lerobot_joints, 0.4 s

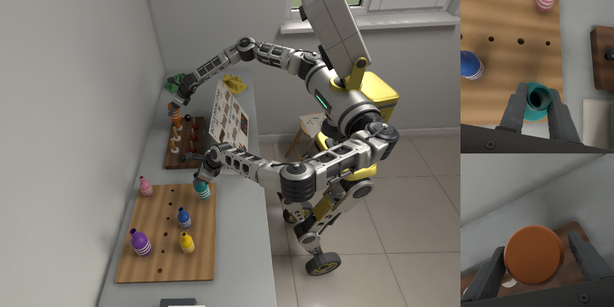R joints 96 50 -122 62 -104 42 54, 631 -480 162, 52 -27 -81, -47 -88 -1, 73. L joints 93 20 -108 82 -105 46 48, 584 11 181, 46 -30 -84, -42 -90 9, 24. Torso joints 420. Base. Camera 578 689 1003, -13 -68 -73, -97 24 -5
{"right_j1.pos": 95.8, "right_j2.pos": 50.2, "right_j3.pos": -121.8, "right_j4.pos": 62.1, "right_j5.pos": -103.6, "right_j6.pos": 41.6, "right_j7.pos": 54.2, "right_grip.pos": 66, "left_j1.pos": 93.3, "left_j2.pos": 19.8, "left_j3.pos": -107.9, "left_j4.pos": 82.0, "left_j5.pos": -105.2, "left_j6.pos": 46.0, "left_j7.pos": 48.2, "left_grip.pos": 22, "t1.pos": 420.1, "forward.pos": 0.0, "left.pos": 0.0, "turn_left.pos": 0.0}

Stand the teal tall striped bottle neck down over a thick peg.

{"right_j1.pos": 98.9, "right_j2.pos": 51.3, "right_j3.pos": -120.9, "right_j4.pos": 63.9, "right_j5.pos": -103.1, "right_j6.pos": 44.8, "right_j7.pos": 52.9, "right_grip.pos": 66, "left_j1.pos": 91.0, "left_j2.pos": 28.4, "left_j3.pos": -102.5, "left_j4.pos": 95.6, "left_j5.pos": -91.0, "left_j6.pos": 46.3, "left_j7.pos": 36.5, "left_grip.pos": 13, "t1.pos": 420.2, "forward.pos": 0.0, "left.pos": 0.0, "turn_left.pos": 0.0}
